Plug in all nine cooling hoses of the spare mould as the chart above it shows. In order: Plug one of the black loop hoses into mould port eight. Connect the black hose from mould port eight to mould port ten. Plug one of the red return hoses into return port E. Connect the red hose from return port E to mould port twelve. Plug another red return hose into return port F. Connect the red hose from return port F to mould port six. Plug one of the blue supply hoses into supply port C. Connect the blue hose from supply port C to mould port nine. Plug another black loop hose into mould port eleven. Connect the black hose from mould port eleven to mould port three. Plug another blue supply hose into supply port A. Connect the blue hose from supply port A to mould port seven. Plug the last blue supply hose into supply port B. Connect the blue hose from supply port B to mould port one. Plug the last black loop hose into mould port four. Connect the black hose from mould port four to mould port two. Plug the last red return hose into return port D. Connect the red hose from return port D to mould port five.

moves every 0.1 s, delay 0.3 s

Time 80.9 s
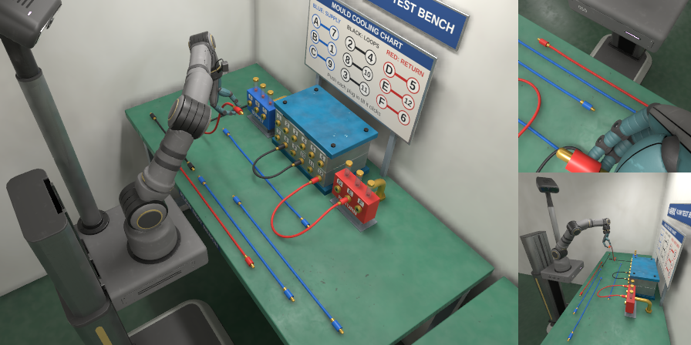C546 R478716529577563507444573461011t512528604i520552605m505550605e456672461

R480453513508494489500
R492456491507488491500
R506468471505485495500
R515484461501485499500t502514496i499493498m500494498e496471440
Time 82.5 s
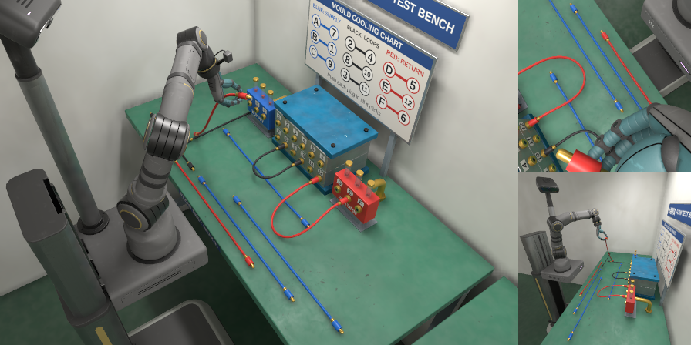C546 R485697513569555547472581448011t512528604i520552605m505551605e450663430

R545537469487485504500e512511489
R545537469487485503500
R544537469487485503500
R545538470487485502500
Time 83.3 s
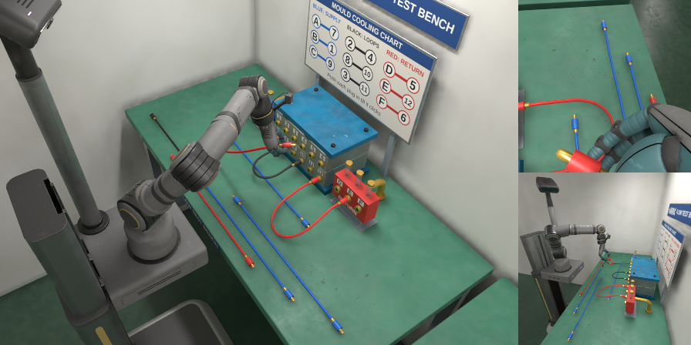C546 R517726490543576548491557418010t512528604i520552606m506551606e464674419

R544537470486485498500
R543537472487485497500
R542537473488486497500
R539535477490487497500
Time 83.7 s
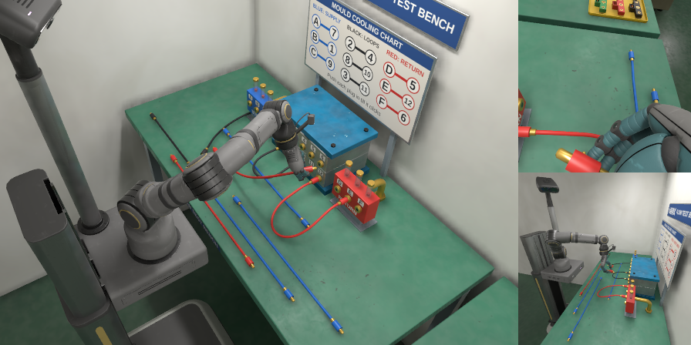C546 R533740479534584542508542410010t512528604i520552606m506551606e470680418

R536534481492488497500
R532532487494490497500e514523501
R528531492496491497500
R524529497498493498500
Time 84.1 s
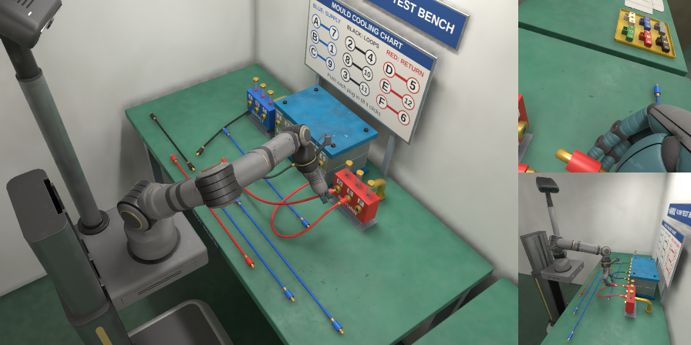C546 R548754469529589535525528407010t512528604i520552606m506551606e476687418

R520527500499494499500
R517523502500495499500
R514518501500496499500
R509512501
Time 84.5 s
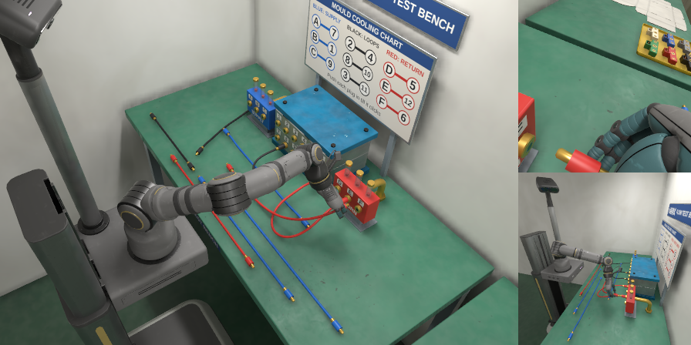C546 R558766465527591532537521409010t512528604i520552606m506551606e481696419

Rt502515495i499491497m499492497
Rt502514496i499492497m499493497
R500499500
hold
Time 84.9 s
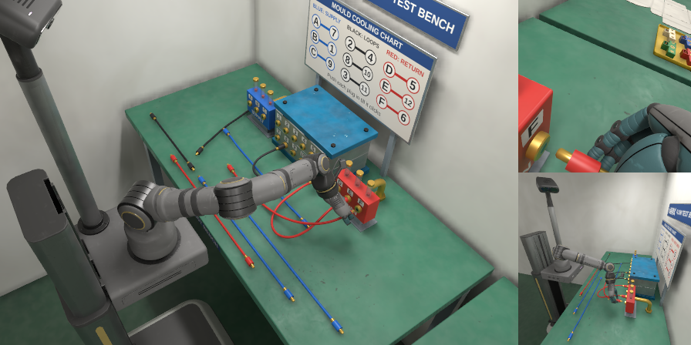C546 R563773465526591533541521411010t512528604i520552606m506551606e484701421

hold
hold
hold
hold
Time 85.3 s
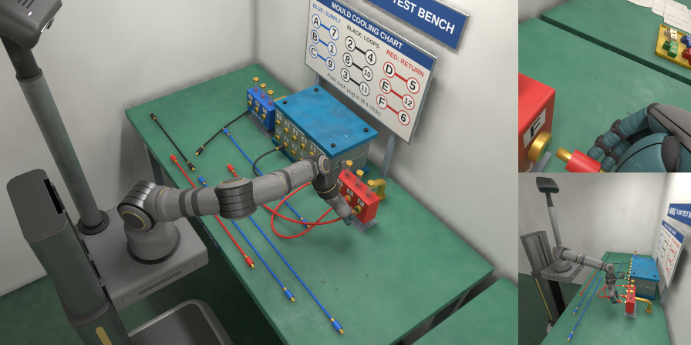C546 R563773465526591533542521411011t512528605i521552606m505550605e484701421

hold
R501499502499496503500
R503499502497494505500
R503499502497494505500
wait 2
R500500500500500500500
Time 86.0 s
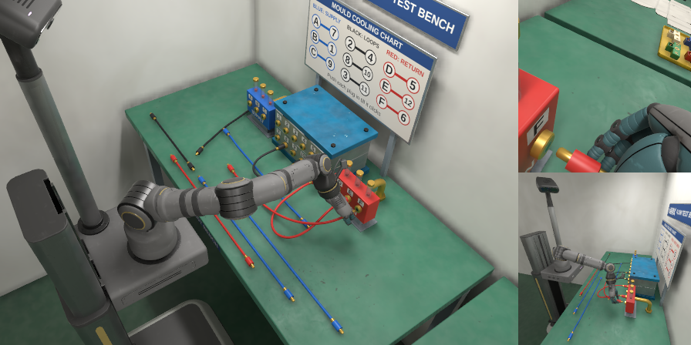C546 R564773466522592533544521413011t513528605i521552606m505550605e484702422

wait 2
R502500500
R503500501
R504500502
R505499503
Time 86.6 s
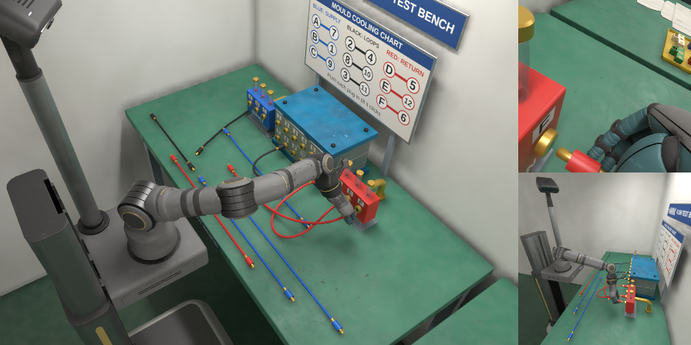C546 R564773466519593532546521413011t513528605i521552606m505550605e485702423

R505499503499501500500
R505499503
R503500503500501500500
hold
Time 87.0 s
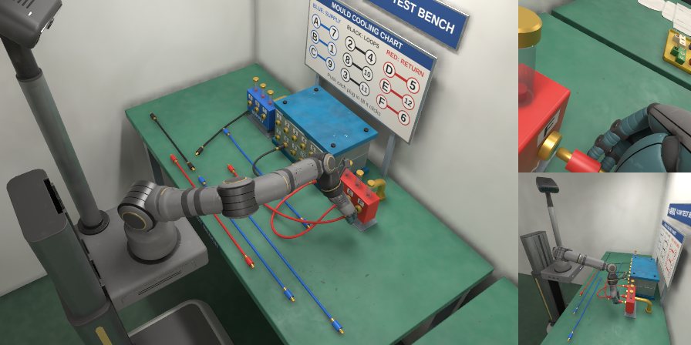C546 R565774466519593532546521414011t513528605i521552606m505550605e485703424

R501500501t502517494i498491497m500492496
Rt502519493i498490497m500491496
Rt503521492i498489496
R501500501t503523491i498487496m499489495
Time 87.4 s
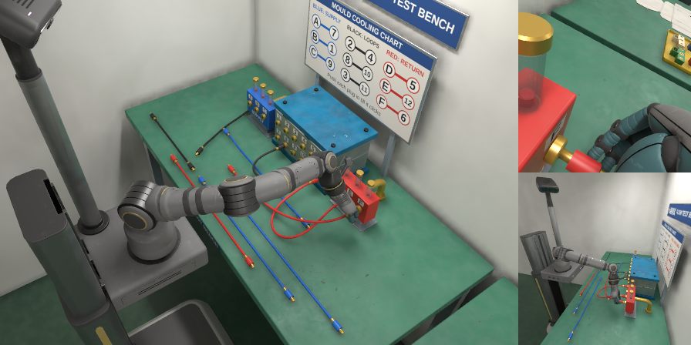C546 R566773467519593531545520413011t512528605i520552605m505550605e486704425

R503500502t504527488i498486495m499487494
R504500504500501500500i498485495
R505501505t504528487
R506501507500501500500m500487493
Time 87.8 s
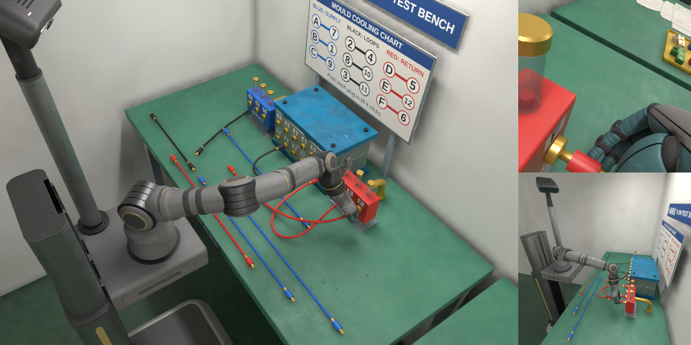C546 R566773467520593532545520413010t512528605i520552605m505550605e486704425

R506501507500501500500
R507500508
R508500510
R509500512501500500500
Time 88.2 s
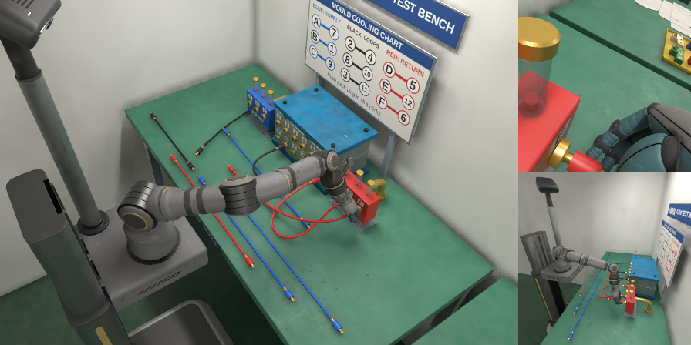C546 R567774468520593531543520412010t511529604i521551606m505550606e486705427

R509500513
R509501513501500499500
hold
hold
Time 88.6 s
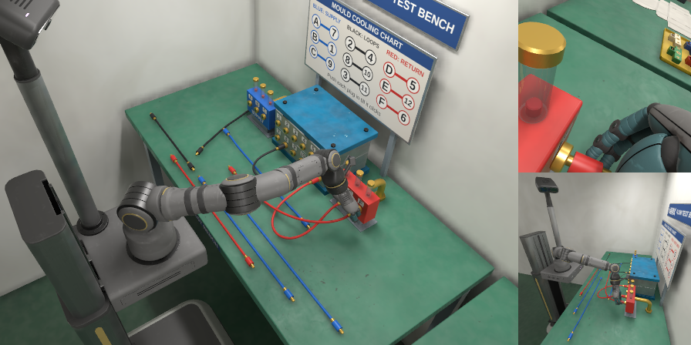C546 R568773468520593530541520411009t509530604i522551606m506552605e487707430

R502501502500500500500
hold
hold
hold
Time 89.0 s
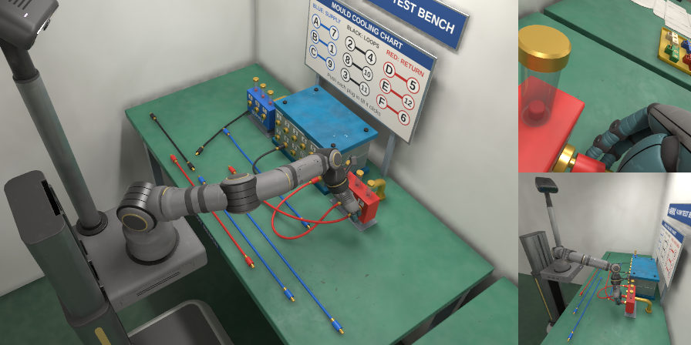C546 R569773468520594529540520410009t507530604i522551606m506553605e487708431

hold
R503501504
R502501503
hold
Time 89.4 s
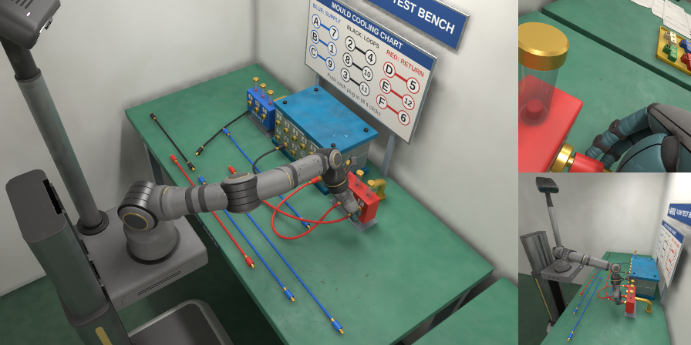C546 R568774468520594529539519410009t509530604i522551606m507552605e487707430

R501500502
R500500501
R499500501
hold
R499500500
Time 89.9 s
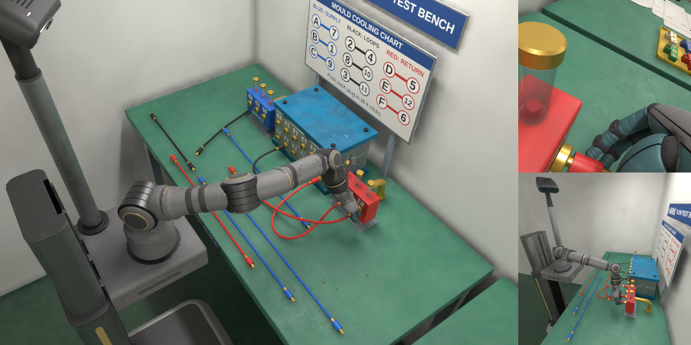C546 R568774468520594529539519410009t509530604i522551606m507552605e487707430

R499501499t504522491i496488495m498487495
Rt501509498i498495499m499495499
Rt499500500i500501500m500501500
R500500499t500499500
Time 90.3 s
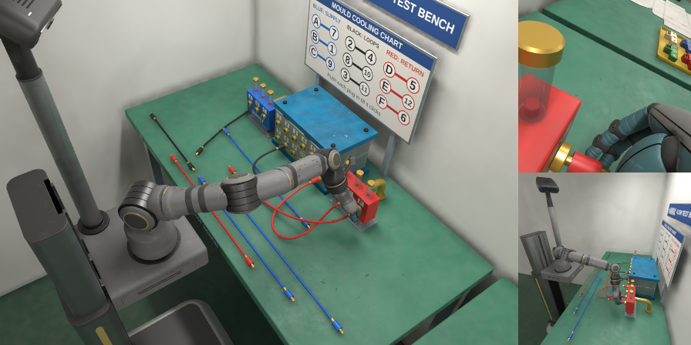C546 R568774468520594529539520410009t510529604i522551606m507552605e487706429

R500500499t500499499i500502499m500503499
Rt500499499i500502499
Rt500496499i500506500m500505500
Rt501492500i499507500m499506500
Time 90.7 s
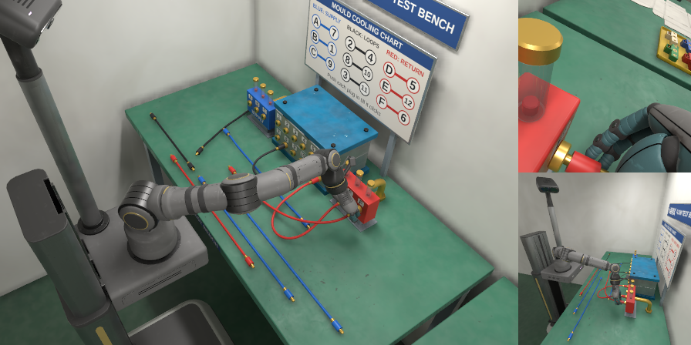C546 R568774468520594529540520410013t510527605i522552606m507553606e487706429

Rt502493500m499504500
Rt502496501i498502500
Rt502499500
R500501500503498496500t501501500m499500500
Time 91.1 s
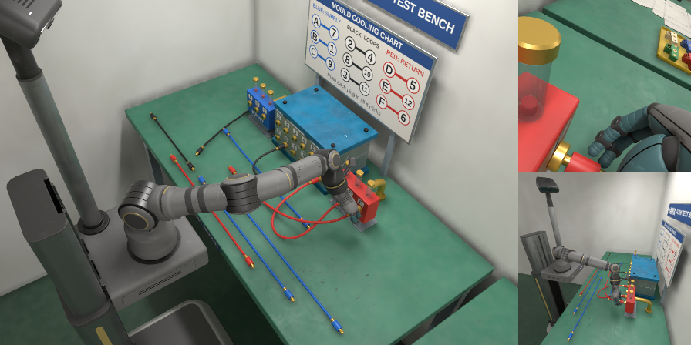C546 R568774467520594529540520410022t510523604i522557606m507557605e487706429

R499502499505497492500t501504500i500497500m499498500
R498502499505497493500t500505500i500494500m500495500
R498501499503499496500m500495500
Rt500504500i500494500m500495500
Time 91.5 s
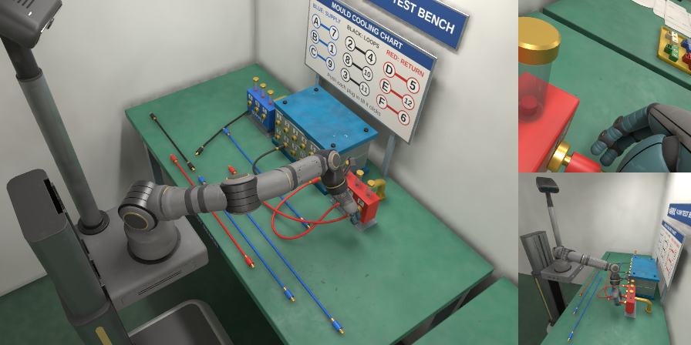C546 R568774468521593530541520411028t512519604i520560606m506559605e486706428

Rt500504500i500494500m500495500
Ri500494500m500495500
Rt500499500i500499500m500495500
Rm500495500
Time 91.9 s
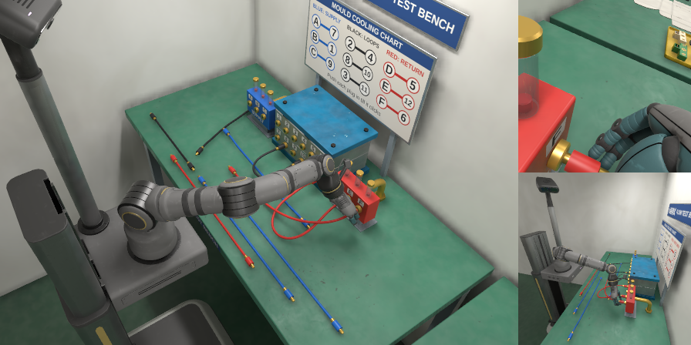C546 R568774468526590535544521413017t513524604i520554606m505554605e485704424

Rm500495500
Rt501511497i499493498m500497498
Rt502521494i498488497m499494496
Rt502522493i498489496m499493495
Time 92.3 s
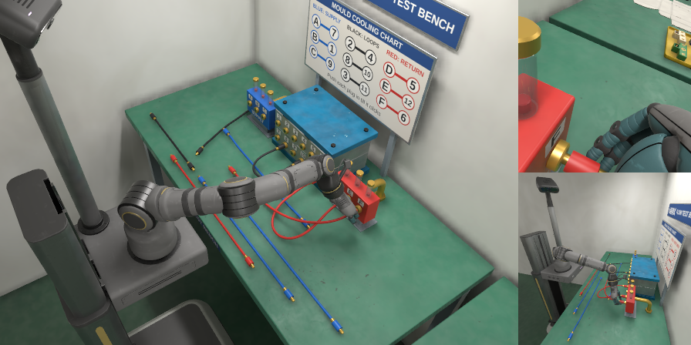C546 R568774467526590535544521413014t513523605i521551606m506549606e485704424

Ri498489496
R501500503i497488495m500492496
R501499506500501500500t502521493m499491496
R503499510500502500500t503522491i497487495
